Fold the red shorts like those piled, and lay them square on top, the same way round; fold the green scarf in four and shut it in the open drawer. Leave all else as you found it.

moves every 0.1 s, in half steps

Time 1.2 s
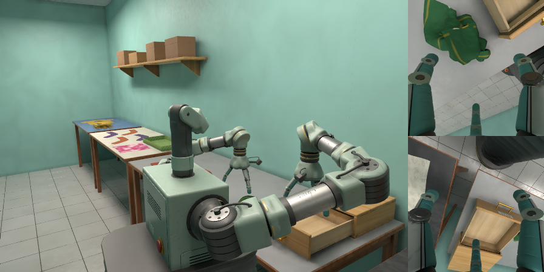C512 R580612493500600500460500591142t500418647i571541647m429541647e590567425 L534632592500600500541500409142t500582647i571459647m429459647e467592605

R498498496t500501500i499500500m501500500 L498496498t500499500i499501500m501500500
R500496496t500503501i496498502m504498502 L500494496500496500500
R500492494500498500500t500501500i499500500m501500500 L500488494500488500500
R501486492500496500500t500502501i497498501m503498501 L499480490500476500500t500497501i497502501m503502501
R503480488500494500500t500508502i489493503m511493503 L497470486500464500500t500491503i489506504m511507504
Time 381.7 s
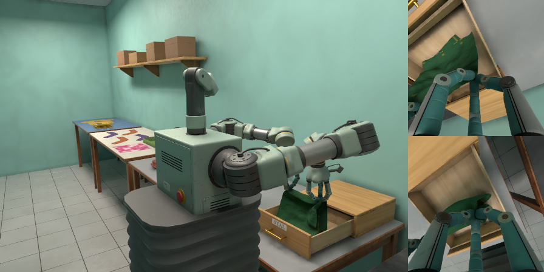C512 R609629540515599509453515413000t500491643i508502642m495502642e605551467 L588629576514599509448500586001t500507643i514497643m499496641e520567608

R448460472493510513500 L460458481493510513500
R446460472493510513500 L458460479493510513500
R444462472493510513500 L456460477493510513500
R442462472493510513500 L454462477493510513500
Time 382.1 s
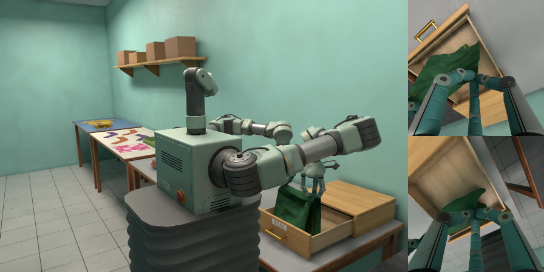C512 R600623536508600504447508416000t500491643i508502642m495502642e605547465 L581623572507600504453500588001t500507643i514497643m499496641e518563609

R442466472493510513500 L454466477493510513500
R448472476495508510500 L458472479495508512500
R458478479495506508500 L465478483497506510500
R473484486496504506500
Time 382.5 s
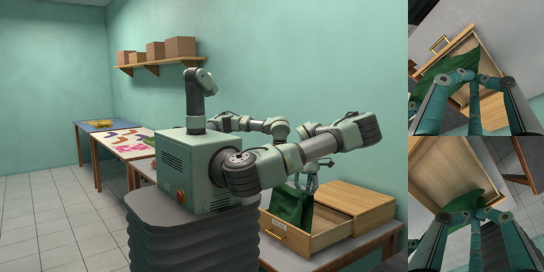C512 R593619532502600501443502418000t500491643i508502642m495502641e605544464 L575619570502600501457500590001t500507642i514497643m499496641e517560610

L487490493498502504500
L494494496
R496498496
hold
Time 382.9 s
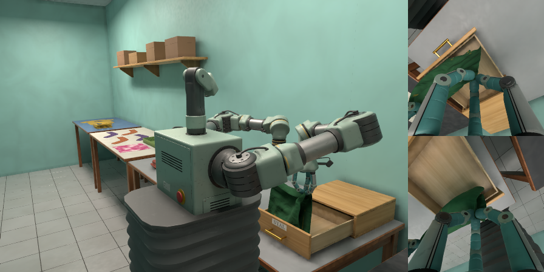C512 R590618531500600500442500419000t500491643i508502642m495502641e605544464 L573618569499600500458500591001t500507642i514497643m499496641e516559610

hold
hold
hold
hold
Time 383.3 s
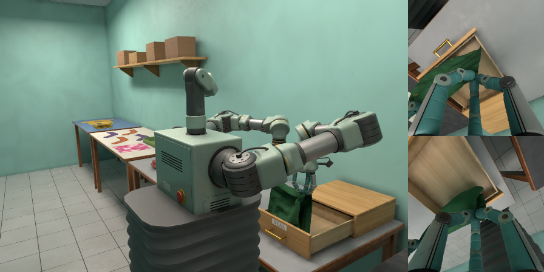C512 R590618531500600500442500419000t500491643i508502642m495502641e605544464 L573617569499600500458500591001t500507642i514497643m499496641e516559610

hold
hold
hold
hold
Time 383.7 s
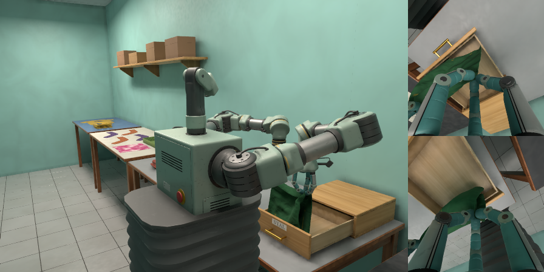C512 R590618531500600500442500419000t500491643i508502642m495502641e605544464 L573618569499600500458500591001t500507642i514497643m499496641e516559610

hold
hold
hold
hold
